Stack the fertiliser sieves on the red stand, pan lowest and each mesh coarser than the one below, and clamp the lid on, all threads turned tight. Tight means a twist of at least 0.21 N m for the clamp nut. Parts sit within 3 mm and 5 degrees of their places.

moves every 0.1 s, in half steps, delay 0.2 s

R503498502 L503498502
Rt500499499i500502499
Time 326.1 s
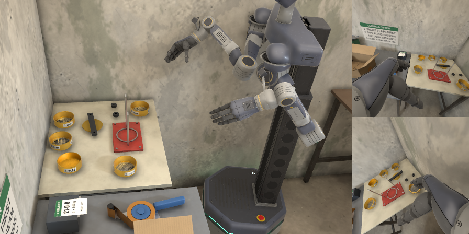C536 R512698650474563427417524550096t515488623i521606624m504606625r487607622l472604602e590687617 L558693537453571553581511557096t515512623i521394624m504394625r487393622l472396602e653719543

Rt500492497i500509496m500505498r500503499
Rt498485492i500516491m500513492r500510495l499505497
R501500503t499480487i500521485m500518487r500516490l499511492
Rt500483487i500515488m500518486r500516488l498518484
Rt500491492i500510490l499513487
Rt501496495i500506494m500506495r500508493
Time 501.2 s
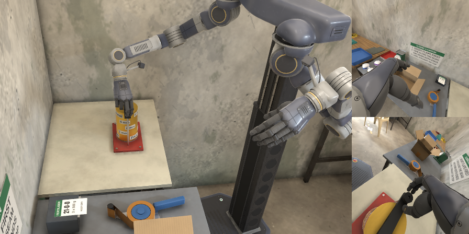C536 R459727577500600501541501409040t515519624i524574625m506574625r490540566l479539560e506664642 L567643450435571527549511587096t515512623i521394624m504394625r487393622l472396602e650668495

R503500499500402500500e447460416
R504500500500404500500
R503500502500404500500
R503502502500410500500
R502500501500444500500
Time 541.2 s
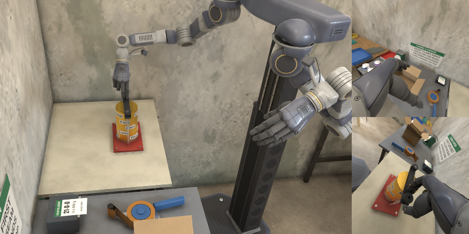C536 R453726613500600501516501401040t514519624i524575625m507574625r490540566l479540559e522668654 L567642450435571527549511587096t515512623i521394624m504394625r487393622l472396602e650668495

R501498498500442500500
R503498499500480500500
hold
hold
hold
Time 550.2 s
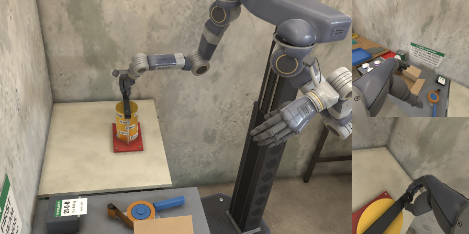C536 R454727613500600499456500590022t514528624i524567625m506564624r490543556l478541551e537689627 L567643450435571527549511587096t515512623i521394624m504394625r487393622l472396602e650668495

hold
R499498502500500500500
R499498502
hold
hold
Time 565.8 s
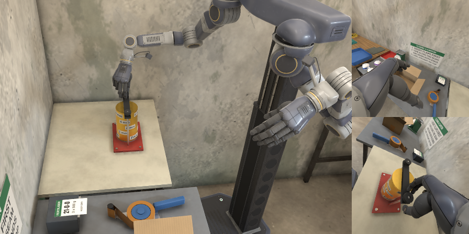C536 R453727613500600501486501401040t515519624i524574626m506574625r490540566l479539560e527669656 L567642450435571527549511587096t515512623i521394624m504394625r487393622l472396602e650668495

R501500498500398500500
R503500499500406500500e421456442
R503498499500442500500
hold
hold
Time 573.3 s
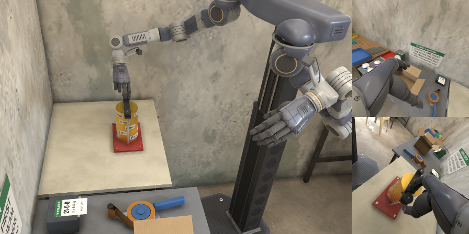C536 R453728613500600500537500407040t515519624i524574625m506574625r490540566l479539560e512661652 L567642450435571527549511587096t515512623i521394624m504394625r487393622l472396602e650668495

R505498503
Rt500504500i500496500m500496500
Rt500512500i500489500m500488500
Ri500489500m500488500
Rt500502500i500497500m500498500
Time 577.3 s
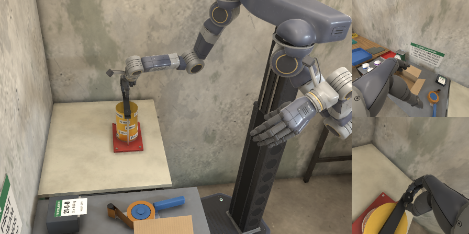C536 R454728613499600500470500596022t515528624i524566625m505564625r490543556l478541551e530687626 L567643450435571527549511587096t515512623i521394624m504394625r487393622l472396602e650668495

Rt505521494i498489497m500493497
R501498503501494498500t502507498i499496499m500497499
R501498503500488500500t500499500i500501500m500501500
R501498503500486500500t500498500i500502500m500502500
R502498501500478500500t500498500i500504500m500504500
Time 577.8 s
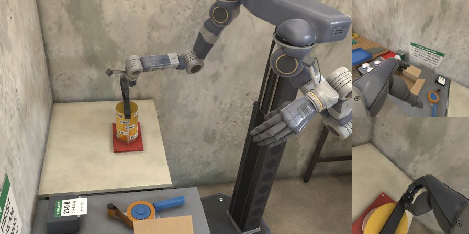C536 R454728613500600500469500595023t515528624i524566625m505564625r490543556l478541551e530687626 L567643450435571527549511587096t515512623i521394624m504394625r487393622l472396602e650668495

R502498501498450499500t500497500i500504500m500504500e548512514
R503498502498422499500t500493500i500506500m500508500r500498504l500499501
R503498502500414500500t500494500m501506500r500499504l500498505e584518499
R502498501499416502500t500497500r500498507l500499504
R500498500499420502500m501502500l500499503e556508493
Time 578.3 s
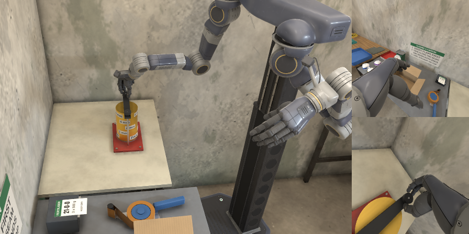C536 R454728613501600499435501576033t515522624i524572625m505570625r490542557l478541551e541690628 L567643450435571527549511587096t515512623i521394624m504394625r487393622l472396602e650668495

R499498502502422501500r500500503l501500502
R499502502502420501500r500500502e518490538
R501502503500416500500r500500502l501500502
R501502506498414499500l500500502
R501502506498418499500r500500502
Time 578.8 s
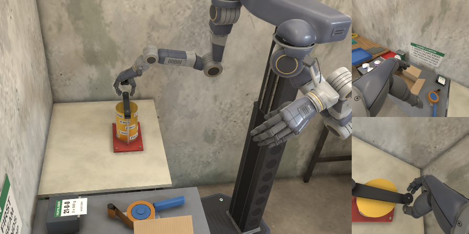C536 R453727613500600500400500507040t515519624i524574625m506574625r490541564l479540557e554691631 L567643450435571527549511587096t515512623i521394624m504394625r487393622l472396602e651668495

R501500503500450500500l500500502
R500500500500484500500
hold
hold
hold
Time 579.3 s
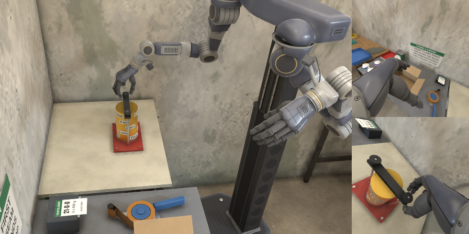C536 R453728614500600500411500454040t515519624i524574625m506575625r490541566l479539559e549683648 L567642450435571527549511587096t515512623i521394624m504394625r487393622l472396602e651668495

hold
R502500504
hold
hold
hold
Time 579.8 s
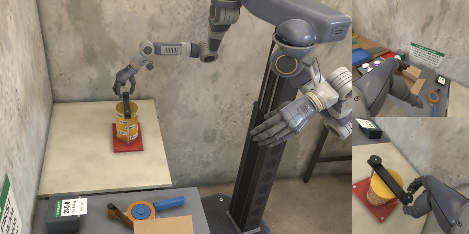C536 R453728614500600500411501454040t515519624i524574625m506575625r490541566l479539560e549683648 L567642450435571527549511587096t515512623i521394624m504394625r487393622l472396602e651668495

Rt500508500i500492500m500492500
Rt500512500i500488500m500489500
Rt500511500i500488500m500489500
Rt500507500i500499500m500493500
Rt501511497i499493498m500497498r500500498l500500499
Rt503525491i498487495m499491495r500500497l500500497
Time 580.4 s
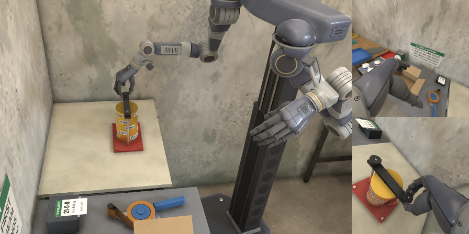C536 R453728614500600500411500454025t515527625i524567626m506565626r490541566l479539560e549683648 L567642450435571527549511587096t515512623i521394624m504394625r487393622l472396602e651668495

Rt503529488i497483494m499488494l501500497
Rt503524491i498485495m500490496r500500497
R503498499499512502500t503527489i497483494m500490495r500500497l501501498
R503498499499538502500t503525490i498484495m500491496l500500498e519520467
R501498498500556500500t503523491i498485495r500500497l500500498
R502498501500560500500t505521493i498487496m500492497l500500498
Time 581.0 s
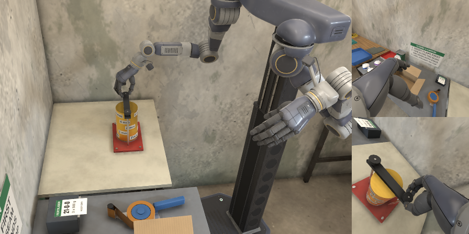C536 R453728614500600500409500457022t515529624i524567625m506564624r490541562l479540556e550684646 L567642450435571527549511587096t515512623i521394624m504394625r487393622l472396602e651668495

R502498501500560500500t508525491i497486496m500490496r500500497l500501498
R502498501502562501500t509528489i497485495m499488495l500501498
R502498501502562501500t510531487i497483494m499486494r500501498l500501498
R502498501500562500500
R501498503500548500500t511534486i496480494m500484494r499501499l500501499
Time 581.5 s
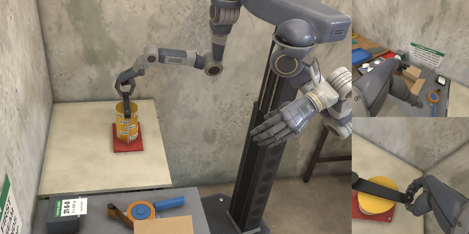C536 R454728613500600500401500512021t511529623i525566625m506565624r490540558l479541553e555692629 L567642450435571527549511587096t515512623i521394624m504394625r487393622l472396602e651668495

R499498502500522500500i496480493r499501499l500501499
hold
Rt512535485r500501499
hold
R502498501501514498500t513535484r500501499
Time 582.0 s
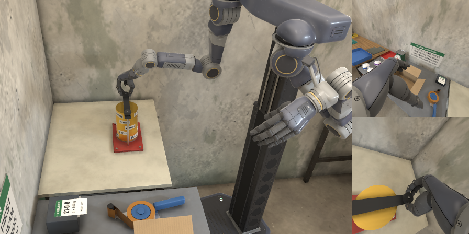C536 R454728614500600500410500544020t510529623i525564625m507564624r490542557l478542551e551692626 L567642450435571527549511587096t515512623i521394624m504394625r487393622l472396602e651668495

R502500501501536498500
R502500501500536500500e469494511
R502498501500520500500t514535484i495481493
R502498501500506500500
hold
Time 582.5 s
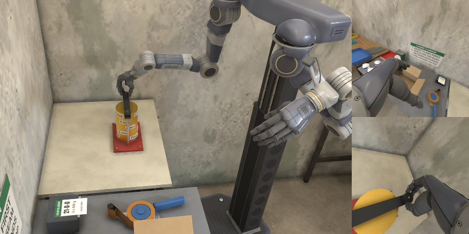C536 R454728614500600500420500560020t511529623i525564625m507564625r490543556l478542551e547692627 L567643450435571527549511587096t515512623i521394624m504394625r487393622l472396602e651668495

hold
R500498500500526500500
R500498500500548500500t514536484m498485493
R500498500500536500500
hold
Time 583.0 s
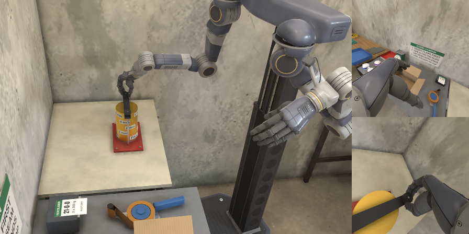C536 R454728614500600500426500567020t512529624i524565625m507563624r490543556l478542551e544691628 L567642450435571527549511587096t515512623i521394624m504394625r487393622l472396602e651668495

hold
hold
R500498500500516500500
R500498500500530500500
R500498500500536500500
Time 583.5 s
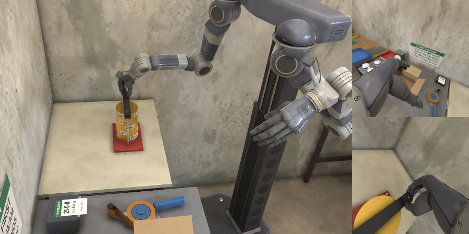C536 R454728613500600500437500578020t513529624i523565625m505563624r490543556l478542551e540690628 L567642450435571527549511587096t515512623i521394624m504394625r487393622l472396602e651668495

R500498500500534500500t516536484i497479492m500486494
R500498500500522500500
Rt520536483
hold
hold
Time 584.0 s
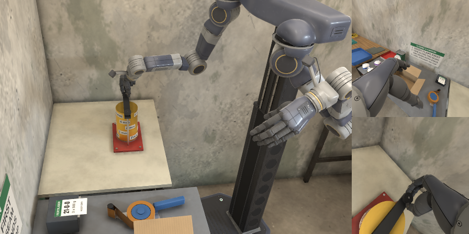C536 R454728613500600501459499591020t509529623i524564625m506564625r490543556l478542551e533689627 L567642450435571527549511587096t515512623i521394624m504394625r487393622l472396602e651668495

R500498500t515528489i497484494m500489495
Rt506510498i499495499m500496499
Rt500499500i500501500m500501500
Rt500498500i499502500m500503500
Rt501497500i499503500m500503500
Rt501497500i500504500m500504500
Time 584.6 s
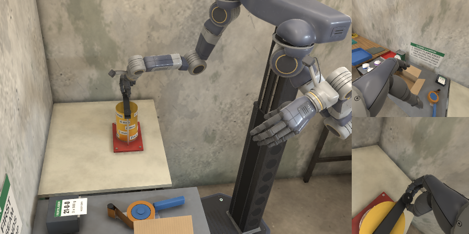C536 R454728614500600501460499592023t508528623i525566626m505565625r490543556l478542551e533689627 L567642450435571527549511587096t515512623i521394624m504394625r487393622l472396602e651668495

Rt504489500i500511500m500512500r500498504l500498503
Rt505490501i499508500m501510501r500499504l500499503
Rt505494501m501506501r500498507l501498505
Rm501501500l500499502
Rr500500504l500500502
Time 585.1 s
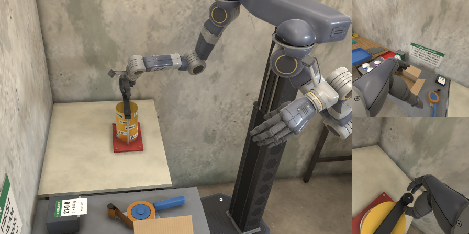C536 R454728613500600500460500592044t512517624i524576626m506577625r490541559l478541553e532689627 L567643450435571527549511587096t515512623i521394624m504394625r487393622l472396602e651668495

Rr500500502l500500502
Rr500500502
R502498501t501500500r500500502
R502494501l500500502
R503474499500496500500r500500501e495494508
R503456492500490500500l501500501e492494512
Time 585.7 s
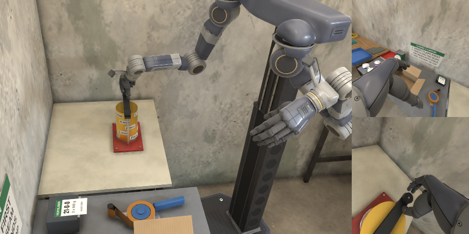C536 R454728613500600500460500592045t515517624i524576626m507577625r490540565l478540557e532689627 L567643450435571527549511587096t515512623i521394624m504394625r487393622l472396602e651668495

R506456475500482500500e494496506
R510464459498476499500l501499501e497498501
R511474450498470499500e501500498
R511482445500466500500e503502499
R512488444500466500500
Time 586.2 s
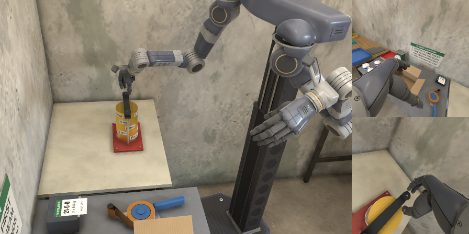C536 R455718606500600500446500584045t515517625i524576626m507577625r490540566l479539559e531687628 L567642450435571527549511587096t515512623i521394624m504394625r487393622l472396602e650668495

R511494445499466502500
R510500447499466502500
R510504447500466500500
R512510444500466500500e500500500
R512516444500466500500
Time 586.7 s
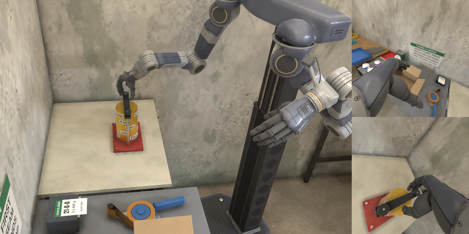C536 R458716591500600500421500562045t515517625i524576626m507577625r490540566l479539560e532688627 L567643450435571527549511587096t515512623i521394624m504394625r487393622l472396602e650668495

R509526453498470499500
R508536465498476499500
R505542482499486502500
R503540495499494502500
R502524501
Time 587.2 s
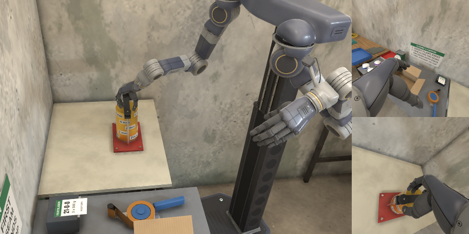C536 R460723577500600501408500538045t515517625i524576626m507577625r490540566l479539560e534689626 L567643450435571527549511587096t515512623i521394624m504394625r487393622l472396602e650668495

hold
hold
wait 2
Rt500504500i500495500m500496500
Rt500512500i500487500m500488500
Rt500512500i500487500m500488500
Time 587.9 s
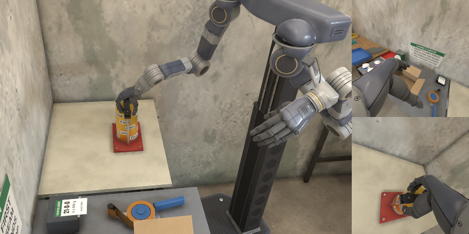C536 R460728577500600500407500537044t515517625i524576626m507576625r490540566l479539560e537690625 L567643450435571527549511587096t515512623i521394624m504394625r487393622l472396602e650668495

Rt500512500i500494500m500488500
Rt500499500i500499500m500498500
Rt501512496i499491497m499495497r500500499l500500499
Rt502524491i498485495m499490494r500500497l500500497
Rt502525491m499489495l501500497
R503498502500496500500r500500497
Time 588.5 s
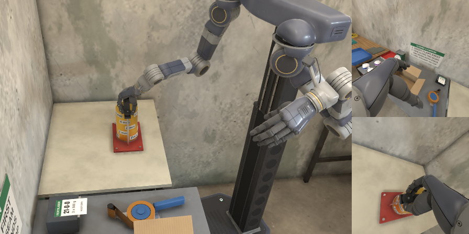C536 R460728577500600500407500537026t515525625i524566626m507566626r490540566l479539560e537690625 L567643450435571527549511587096t515512623i521394624m504394625r487393622l472396602e650668495

R502498501500470500500r500500497l501501497e519502515
R502498501500442500500t502523493m500489496
R502498501498430499500t501525492i497486496m500489496r500500497l500500498e528492542
R500498500498426499500t498528490i497483495m500489496r500500497l500500498
R501498498499424502500t495531488i497481494m500488495l500500498e485466576
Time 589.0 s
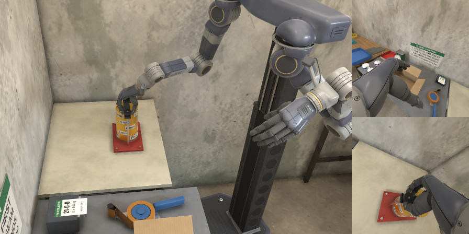C536 R460728577500600501401500515022t519527624i524565626m506564625r490540561l479540555e541690628 L567643450435571527549511587096t515512623i521394624m504394625r487393622l472396602e651668495

R503498499499424502500t494532487i498480493m500487495r500501497l500501498
R503498499500428500500
R503500499499432497500t495532487m500487494l500501499
R502500501498436499500
R503500502500440500500i497483494r499501499l500501499
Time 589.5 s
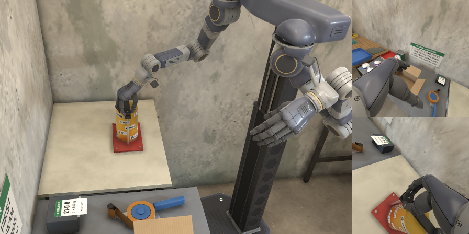C536 R460728577500600500415500447022t519528624i524564626m505564625r490541557l479540552e536680647 L567642450435571527549511587096t515512623i521394624m504394625r487393622l472396602e650668495

R501500503500442500500
R501500503500444500500
R501498503500444500500m500485493r500502499
R499500502501442498500
R499500502501438498500
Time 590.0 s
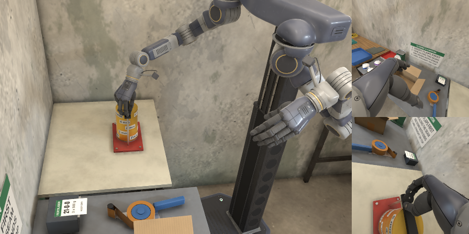C536 R460728577500600500457500410022t515528624i525564626m506565625r490542556l478542551e522666656 L567643450435571527549511587096t515512623i521394624m504394625r487393622l472396602e650668495

R499498502500434500500
R499498502500430500500
R499500502500424500500e439476454
R500500500501422498500
R500498500501422498500
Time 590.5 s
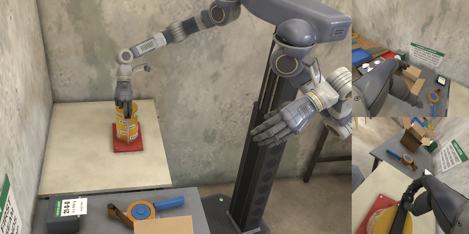C536 R460728577500600500516500401022t514528624i525564626m506565625r490543556l478542551e510662650 L567642450435571527549511587096t515512623i521394624m504394625r487393622l472396602e650668495

R500498500500422500500
R502500501500422500500e448472429
R502498501503422499500
R501498498503422499500
R503498499500422500500
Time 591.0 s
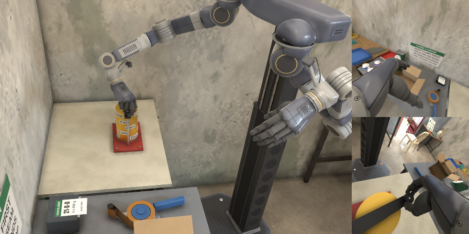C536 R460728577500600499579500438022t514528624i525564626m506566625r490543556l478542551e494655633 L567642450435571527549511587096t515512623i521394624m504394625r487393622l472396602e650668495

R503498499500422500500t503531488i496482494m499483493e477480433
R503498499503422499500
R504498498503426499500
R504498498502454501500
hold
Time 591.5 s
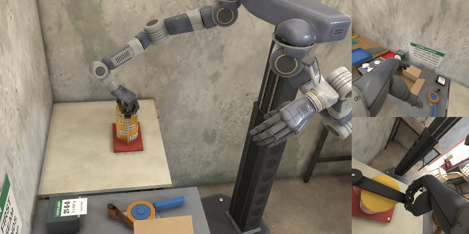C536 R459728577500600499600500507022t513528624i524564626m506566625r490543556l478542551e487649615 L567642450435571527549511587096t515512623i521394624m504394625r487393622l472396602e650668495

hold
R503498499501504498500t503524492i498486495m500487495
R503498499501510498500t501508498i499495499m500495499
R504498498502516501500t500499500i500501500m500501500
R504498498502518501500t500498500i499502500m500502500
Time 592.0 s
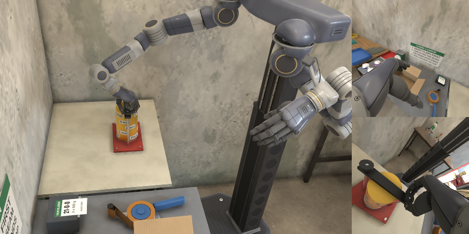C536 R459728577500600500597500526022t513528624i524564626m506566625r490543556l478542551e486648612 L567642450435571527549511587096t515512623i521394624m504394625r487393622l472396602e650668495

R504498500500520500500t500497500i499503500m500503500
R504498500500528500500t500496500i499503500m500503500e501500517
R504498500500554500500t501493500i500510499m500508499r500498504l500499504
R504498500500582500500m500505499r500499503l500499503
R503500502500594500500i500506499m500502500r500498507l501498506e530524579
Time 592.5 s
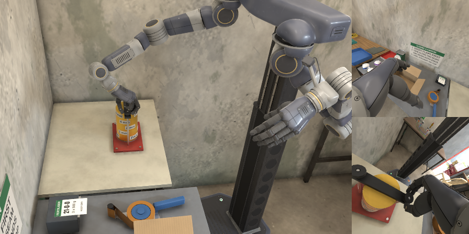C536 R459727577500600500600500507030t513524624i524568626m506570626r490543556l478542551e487649615 L567643450435571527549511587096t515512623i521394624m504394625r487393622l472396602e650668495

R502498504500596500500t501499500i500500499r500499504l500499503
R502498504498596499500i500498500r500500504l500500503e551530587
R503500502498596499500r500500502l500500502
R503500502500596500500r500500502e567532576
R502498501500594500500r500500502
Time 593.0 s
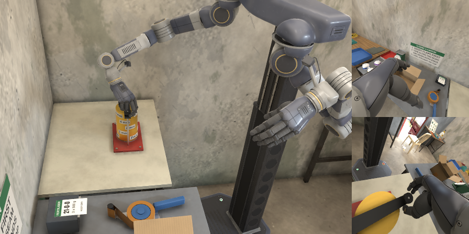C536 R459727577500600500570500428041t515519624i524575625m506574625r490541563l478540557e496656637 L567642450435571527549511587096t515512623i521394624m504394625r487393622l472396602e650668495

R502498501500592500500r500500502l501500501
R503500499500586500500r500499501e562518544
R503500499500578500500r500499501
R503500499500572500500
R503500499500568500500
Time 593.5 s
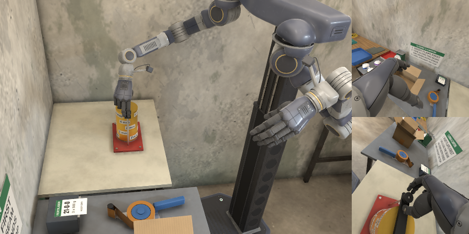C536 R459727577500600501488501401040t515519624i524575625m506574625r490541566l479539559e515663654 L567642450435571527549511587096t515512623i521394624m504394625r487393622l472396602e650668495

R503500499500564500500
R503500499500568500500
R502500501499568502500
R498498503499544502500
hold
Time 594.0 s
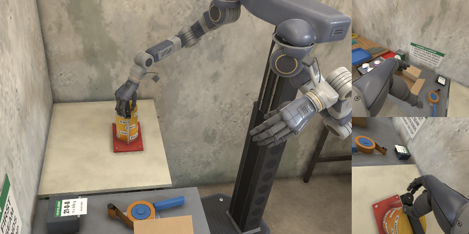C536 R460728577501600500429501429040t515519624i524575625m506574625r490540566l479539559e528671655 L567642450435571527549511587096t515512623i521394624m504394625r487393622l472396602e650668495

hold
hold
hold
hold
R504500500502496501500t500508500i500492500m500491500
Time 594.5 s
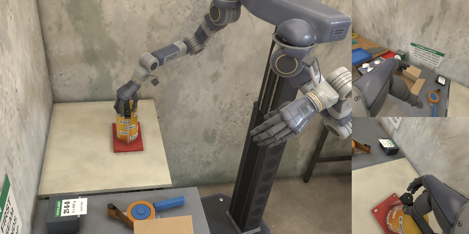C536 R459727577500600499417500444040t515519624i524575625m506574625r490540566l479539559e532676651 L567643450435571527549511587096t515512623i521394624m504394625r487393622l472396602e650668495

R504500500502492501500t500511500i500488500m500488500
R502500501500490500500t500511500i500488500m500488500
R502500501500486500500t500508500i500497500m500499500
R504502500501462498500t501506498i499497499m500497498r500500499
R503502502499438497500t501515495i498493497m500493496r500500497l500500498
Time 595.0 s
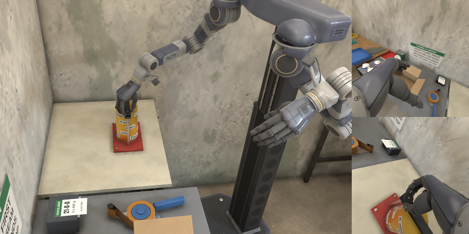C536 R460728577500600500420500440025t515526625i524566626m506566626r490540566l479539559e531675652 L567643450435571527549511587096t515512623i521394624m504394625r487393622l472396602e650668495

R502502501498432499500t502520493i498488496m500488495
R502500501500434500500r500500497l501500497
R502498501500432500500t502521494i498487497m499488496r500500497
R502498501500426500500r500500497l501501498
R503498502500416500500r500500497l500500498
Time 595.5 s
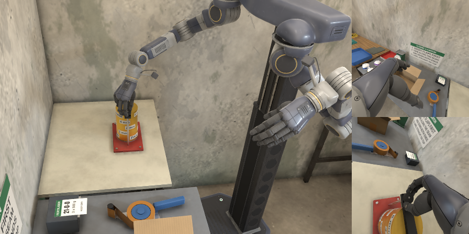C536 R459728577500600501460501408023t515528624i524566625m506565625r490540563l479540557e518662658 L567642450435571527549511587096t515512623i521394624m504394625r487393622l472396602e650668495

R503500502498408499500t501521493i499487496r500500497l500500498
R502500501498402499500
R503500502499400502500r500501497l500501498e427470425
R503500502499398502500
R503500502500398500500
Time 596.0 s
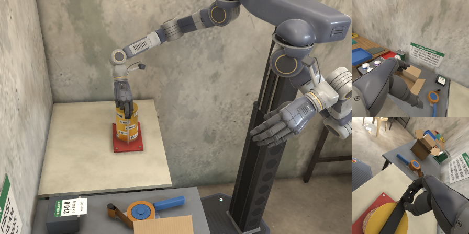C536 R459728577500600500540500409022t515528624i524566626m505564625r490540559l479540554e503658645 L567642450435571527549511587096t515512623i521394624m504394625r487393622l472396602e650668495

R503500502500398500500r499501499l500501499e450470404
R503500502502398501500
R503498502502400501500
R503498502500406500500m501490496r500502499e485480434
R502498501500442500500
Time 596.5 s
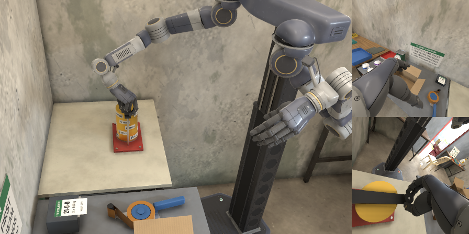C536 R460728577500600500599500483022t515527624i524565625m505564625r490541557l478542552e488650621 L567643450435571527549511587096t515512623i521394624m504394625r487393622l472396602e651668495

R501498503500480500500
hold
hold
R502500501500534500500t502525492i498487496m499489496
R502500501500568500500t502527491i497486496m499488495
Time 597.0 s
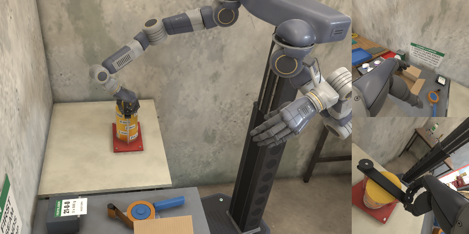C536 R460728576500600500596500528023t515527624i524565625m506564625r490543556l478542551e486647612 L567643450435571527549511587096t515512623i521394624m504394625r487393622l472396602e651668495

R502500501500578500500t503527490i497486495e512512552
R502500501500576500500m500487494
R502500501499576502500
R502500501499578502500e532520573
R502498501500578500500
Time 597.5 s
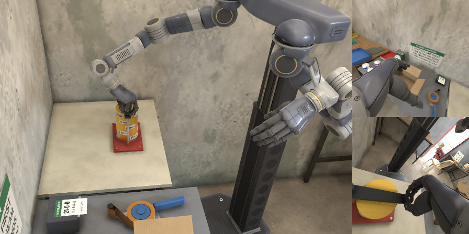C536 R460728577500600501596500473022t514528624i524565625m506564625r490543556l478542551e489650622 L567642450435571527549511587096t515512623i521394624m504394625r487393622l472396602e651668495

R502500501500576500500
R502500501498576499500e548522569
R501498503500576500500
R501498503500576500500
R502500501499576502500e558518551
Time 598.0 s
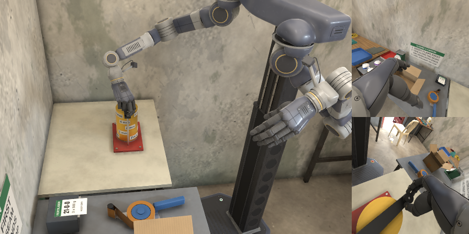C536 R459728577500600500553500415022t514528624i524565625m506564625r490543556l478542551e500656642 L567643450435571527549511587096t515512623i521394624m504394625r487393622l472396602e650668495

R502498501499572502500
R501500503500568500500
R501500503500560500500t505527491m499487495
R501500503500554500500e525500521
R501500503500550500500
